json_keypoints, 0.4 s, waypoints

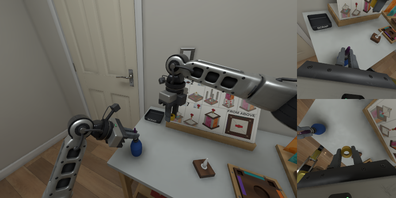R 476 -22 201, 0 0 -100, 75 -66 1, 30. L 427 124 126, 52 -62 -59, -77 -64 0, 12. Base. Camera 130 15 456, 88 15 -46, 17 -99 0
{"right": {"points": [475.2, -21.7, 321.0, 456.8, -5.5, 200.9, 494.6, -38.9, 201.1]}, "left": {"points": [365.0, 197.5, 196.8, 415.2, 113.5, 125.5, 439.3, 133.7, 125.6]}, "base": [0.0, 0.0, 0.000]}

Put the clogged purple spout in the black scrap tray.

{"right": {"points": [475.2, -21.7, 321.0, 468.2, -15.6, 201.0, 483.2, -28.8, 201.1]}, "left": {"points": [421.6, 180.1, 239.8, 469.1, 108.6, 155.4, 483.8, 122.2, 154.5]}, "base": [-0.1, 0.0, 0.000]}
